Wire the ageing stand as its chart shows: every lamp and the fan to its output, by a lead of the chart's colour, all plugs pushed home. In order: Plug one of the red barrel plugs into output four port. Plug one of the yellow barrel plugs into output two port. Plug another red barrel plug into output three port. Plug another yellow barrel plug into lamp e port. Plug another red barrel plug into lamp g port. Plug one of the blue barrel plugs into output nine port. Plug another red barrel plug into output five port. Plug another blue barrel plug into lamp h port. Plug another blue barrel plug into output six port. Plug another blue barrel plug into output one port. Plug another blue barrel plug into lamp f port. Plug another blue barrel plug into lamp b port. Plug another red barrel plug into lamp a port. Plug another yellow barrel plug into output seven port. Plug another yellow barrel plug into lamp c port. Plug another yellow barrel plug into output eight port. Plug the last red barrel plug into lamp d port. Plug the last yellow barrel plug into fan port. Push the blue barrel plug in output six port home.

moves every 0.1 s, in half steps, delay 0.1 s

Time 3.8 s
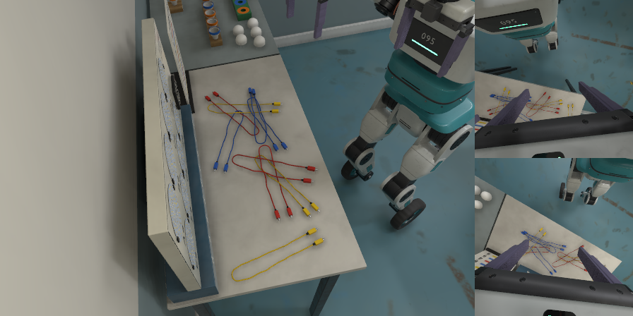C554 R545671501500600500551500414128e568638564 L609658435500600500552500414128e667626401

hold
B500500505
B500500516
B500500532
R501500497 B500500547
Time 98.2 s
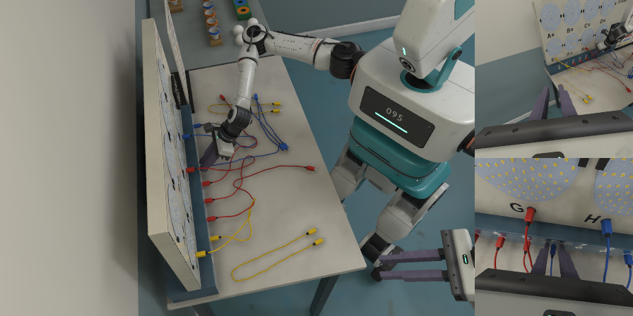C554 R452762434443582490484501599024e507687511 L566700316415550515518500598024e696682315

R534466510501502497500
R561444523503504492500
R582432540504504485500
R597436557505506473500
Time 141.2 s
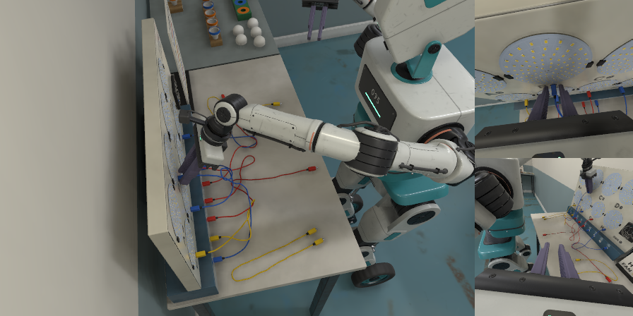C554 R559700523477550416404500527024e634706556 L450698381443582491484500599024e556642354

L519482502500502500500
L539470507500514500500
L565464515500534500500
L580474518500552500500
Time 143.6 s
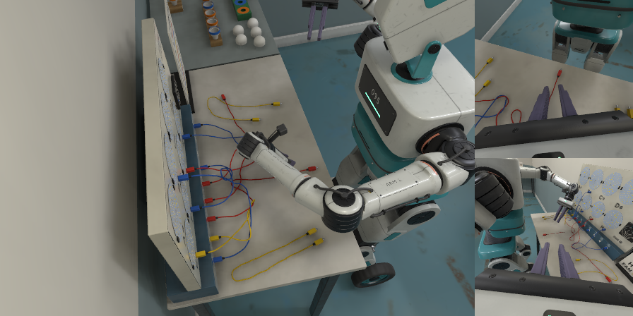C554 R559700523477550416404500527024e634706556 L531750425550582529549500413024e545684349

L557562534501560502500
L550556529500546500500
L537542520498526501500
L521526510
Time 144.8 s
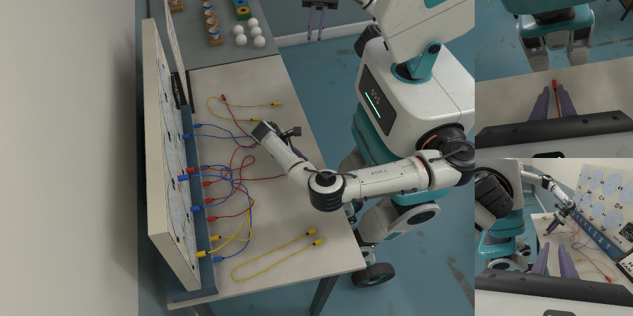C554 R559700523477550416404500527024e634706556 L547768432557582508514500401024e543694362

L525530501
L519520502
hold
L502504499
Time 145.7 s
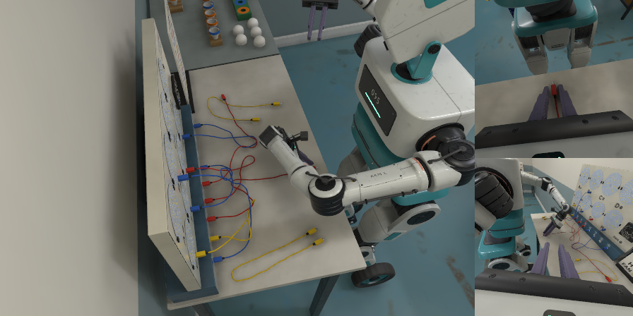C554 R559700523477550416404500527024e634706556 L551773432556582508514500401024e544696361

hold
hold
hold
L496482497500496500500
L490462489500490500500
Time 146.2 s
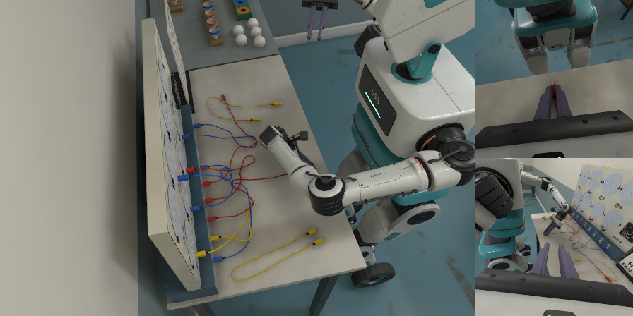C554 R559700523477550416404500527024e634706556 L551773432556582508514500401012e544696361

L474442470501472502500e506458437
L459432453499452503500
L451432442498438501500
L451436437500432500500
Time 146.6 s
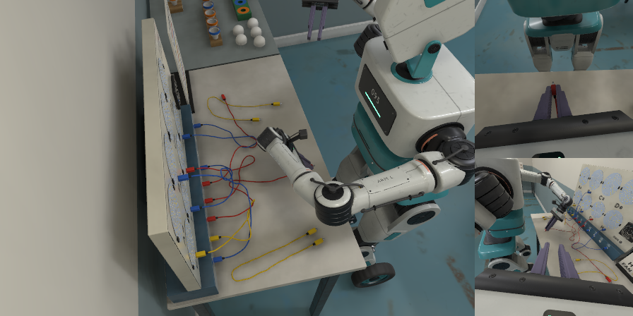C554 R559700523477550416404500527024e634706556 L546761426552583519534501406012e545688348

L450438435500430500500
L451442433498430501500
L450442431497432499500e568460413
L448440427499432498500e570462425
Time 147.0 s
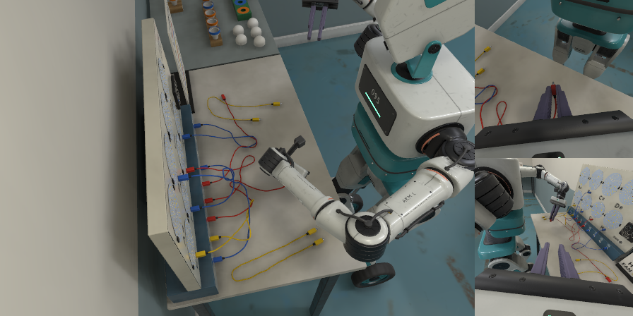C554 R559700523477550416404500527024e634706556 L535747412534584543578501437012e558680324

L447438426498432501500e575466431
L447436424498434501500e573468444
L447436424497434499500e567470455
L446436422499434498500e563472464
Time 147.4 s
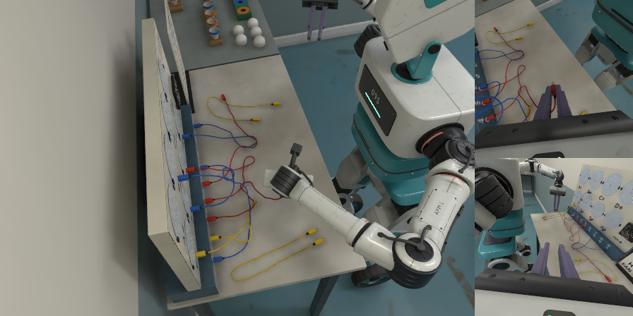C554 R559700523477550416404500527024e634706556 L522732393505584554600500491012e578671307

L443434421500434500500
L441436422500432500500
L440438425498430501500
L439438426498430501500
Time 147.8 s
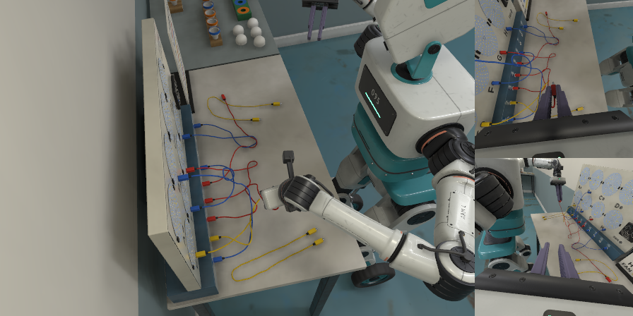C554 R559700523477550416404500527024e634706556 L512719378481584551594500535012e587667303

L438440428500430500500
L435446432501428502500e508466507
L431452438501426502500e496460515
L430456443501424502500e482458522
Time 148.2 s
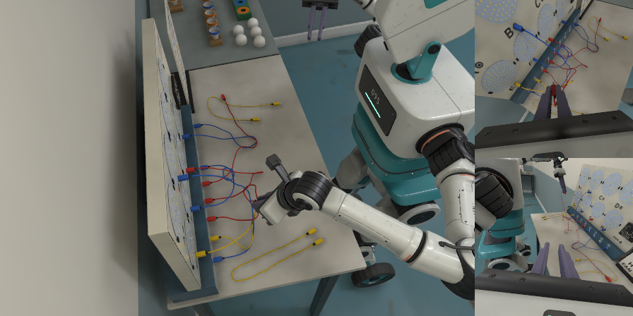C554 R559700523477550416404500527024e634706556 L498706362457584534562500578012e591661302

L426466450499424503500e466456535
L418474456497426504500e451452549
L404486465498434505500
L400496474500448504500
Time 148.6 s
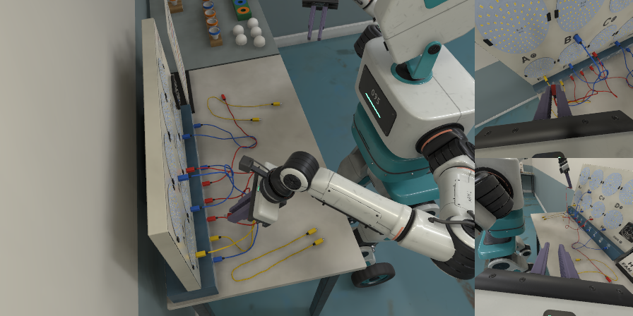C554 R559700523477550416404500527024e634706556 L481698350445583506510500599012e584652310

L418506483499468503500
L445506492
L474504497499498503500
hold
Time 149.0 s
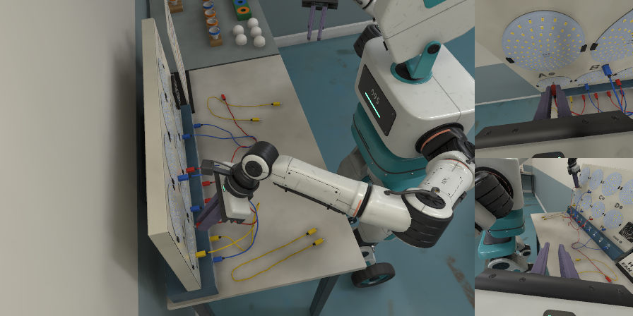C554 R559700523477550416404500527024e634706556 L463698346444582490484500599012e570650322

L500502500500500500500
hold
hold
L501500502
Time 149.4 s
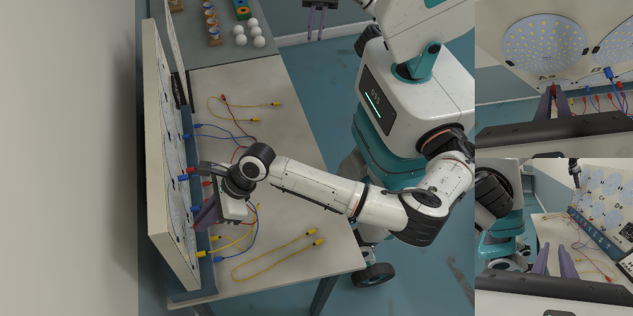C554 R559700523477550416404500527024e634706556 L463698345443582490483500599012e570650322

hold
L496500500
L486500498
L479500497
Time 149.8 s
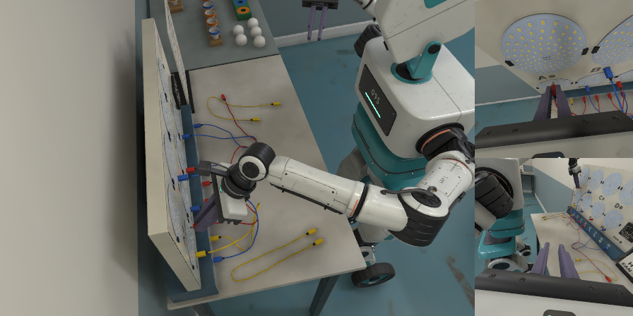C554 R559700523477550416404500527024e634706556 L462698345443582490484500599012e569650323

L474500497
L475500495
L476500496
L473502495
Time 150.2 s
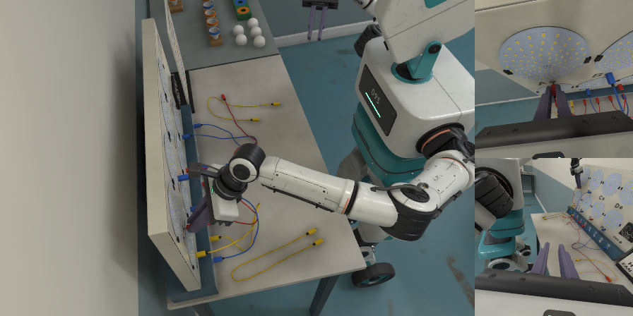C554 R559700523477550416404500527024e634706556 L459698345444583491484500599012e566651325

L479504497
L488504499
L496504500
L501504502
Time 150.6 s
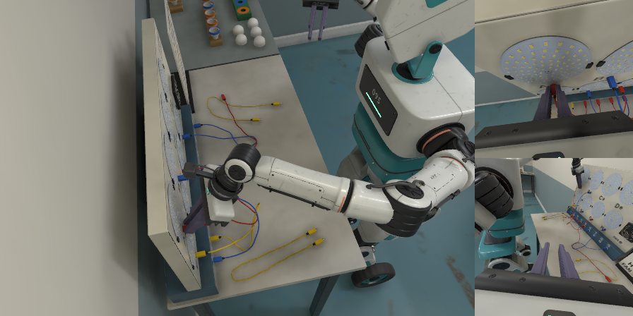C554 R559700523477550416404500527024e634706556 L457698344444582490483500599012e565651327

hold
L501502502
hold
hold
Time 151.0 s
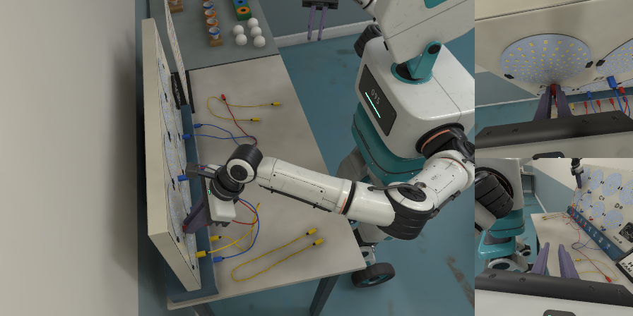C554 R559700523477550416404500527024e634706556 L457698344443582490483500599012e565651326

hold
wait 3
L501502502502500499514
L501502502502500499512
hold
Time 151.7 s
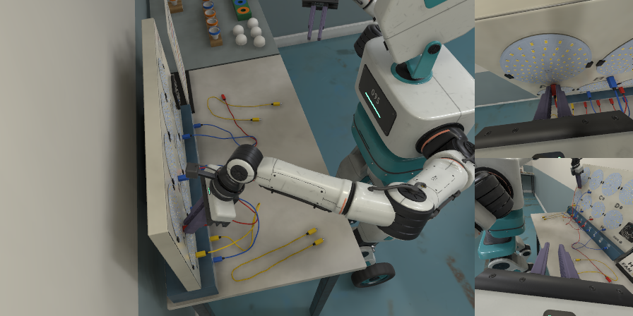C554 R559700523477550416404500527024e634706556 L457698344443582490483500599016e565651326

hold
hold
L509492500500502500500
L521480503500506500500
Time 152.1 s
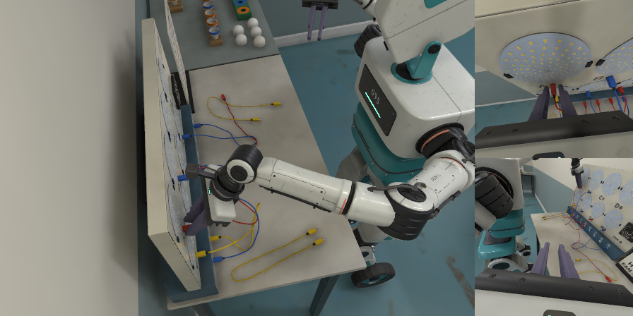C554 R559700523477550416404500527024e634706556 L457698345443582491484500599024e565651326

L546468506500520500500
L572466511500542500500
L586482511501562502500e574518425
L581504511501574502500
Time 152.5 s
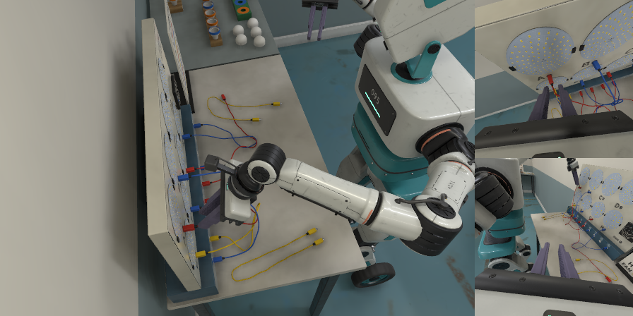C554 R559700523477550416404500527024e634706556 L471692347442581507513500599024e578652313

L577524511501578502500
L575538512503578501500
L576550514503578501500
L576558514503578501500
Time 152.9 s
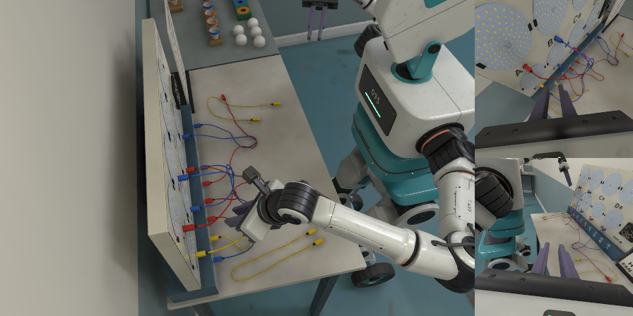C554 R559700523477550416404500527024e634706556 L486697349452580535560501580024e587660305

L576568514502578499500
L575574512502576499500
L573578513504574500500e490532498
L572580511504574498500e480526505
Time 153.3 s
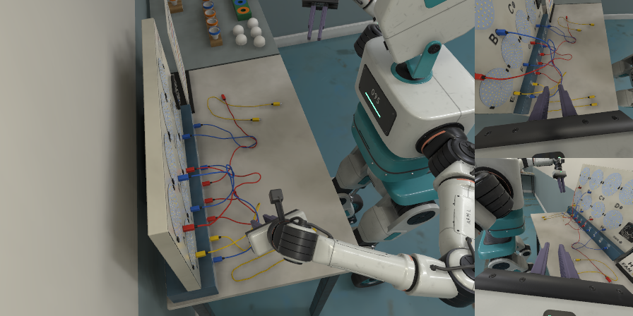C554 R559700523477550416404500527024e634706556 L503713352479580557594501534024e590671301

L568582511502574499500e468528512
L565582510502574499500e463526516
L563582509502574499500
L558580509502576499500
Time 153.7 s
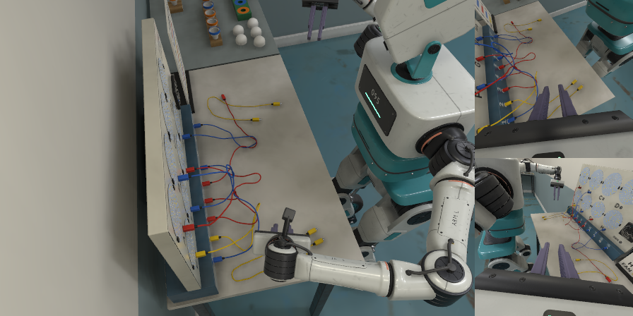C554 R559700523477550416404500527024e634706556 L519733355518578560596500472024e582678304

L554578509502576499500
L550576506502576499500
L550578506500574500500
L552582506500568500500
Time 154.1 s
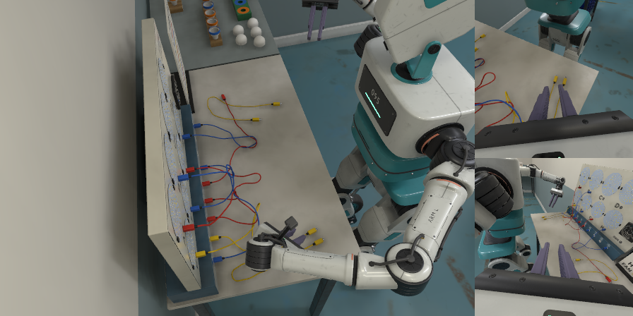C554 R559700523477550416404500527024e634706556 L531750357548577542565500424024e570686311

L546572506499550498500e474520524
L534552505499526498500
L519528502500510500500
L508512498
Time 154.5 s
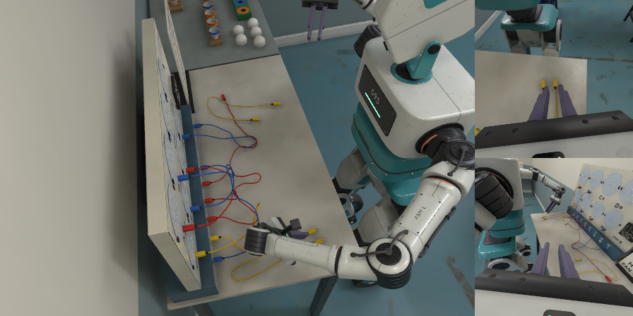C554 R559700523477550416404500527024e634706556 L538762358558576528544500410024e567690314

hold
hold
L501502502
L513516507501506502500
L524530513501510502500
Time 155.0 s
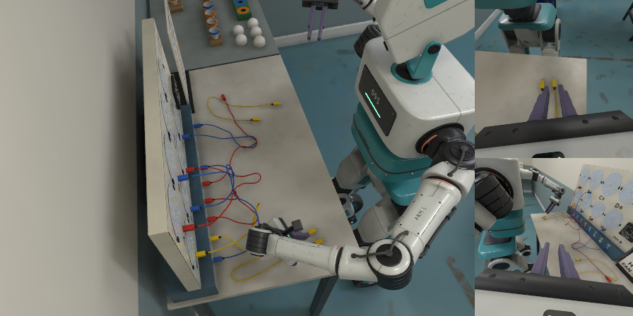C554 R559700523477550416404500527024e634706556 L539763358558577528543500410024e567690314

L529534514500508500500
L529534513500504500500
L523528511500502500500
L517520507
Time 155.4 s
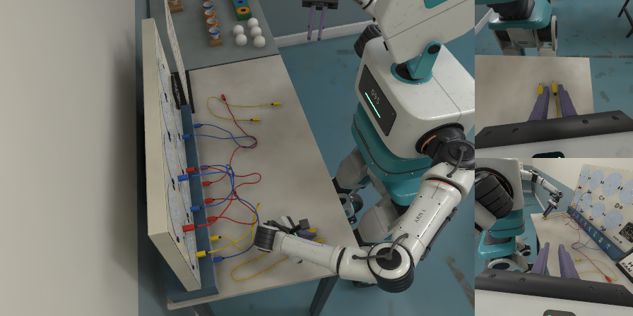C554 R559700523477550416404500527024e634706556 L546771362559577525538500408024e569693313

L508510503
hold
L500500500
hold
L500500500500500500476
hold
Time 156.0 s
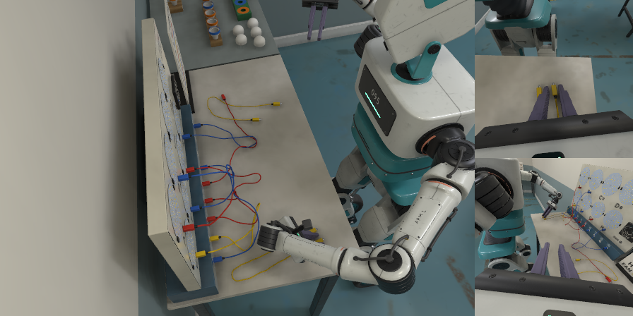C554 R559700523477550416404500527024e634706556 L547772362559577525538500408024e569694313

hold
hold
hold
hold
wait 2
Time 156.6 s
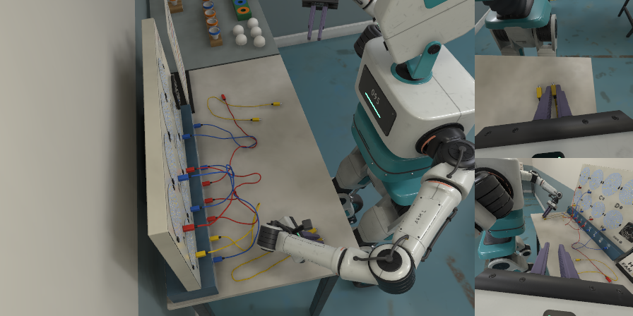C554 R559700523477550416404500527024e634706556 L547772362559577525538500408012e569694313

hold
Le504518500
Le512530496
Le513530496
Le511530499
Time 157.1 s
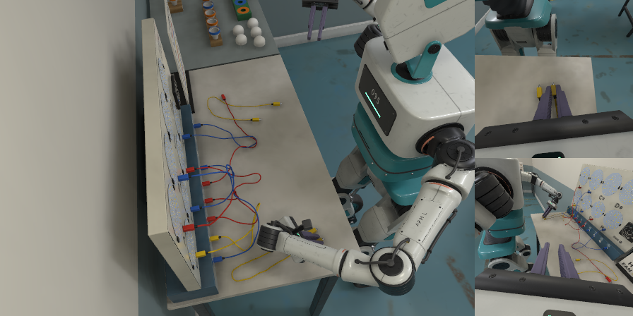C554 R559700523477550416404500527024e634706556 L547772362559577525538500408012e570697313

L499490503
L496474506500496500500
L488454526497484499500
L475438553496466497500
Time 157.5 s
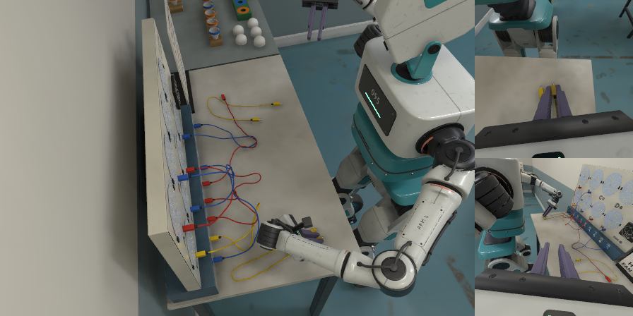C554 R559700523477550416404500527024e634706556 L546767364558577527543499410012e572699312

L462434572496450496500
L452440584496440496500
L448448588497436495500
L446452589497432495500
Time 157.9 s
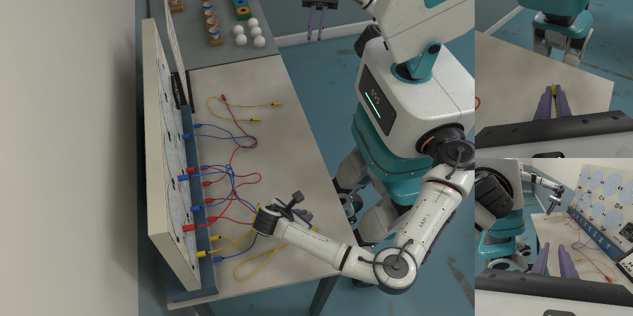C554 R559700523477550416404500527024e634706556 L536754382545577546577494436012e570696313

L444456590497432495500
L442460589499434494500
L435462590499434494500
L432464592499434494500
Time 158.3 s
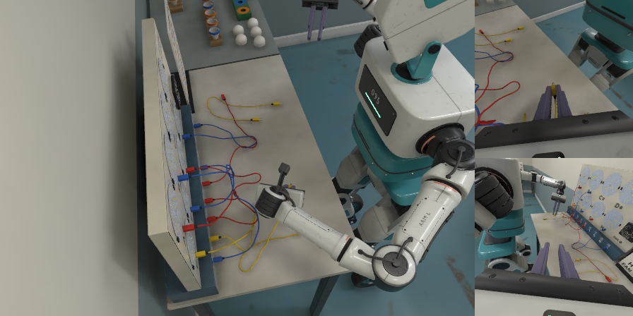C554 R559700523477550416404500527024e634706556 L524745399524576560596489475012e569694313

L432468592501436493500
L431472590501436493500
L428478589502436495500e464466536
L426482588502436495500
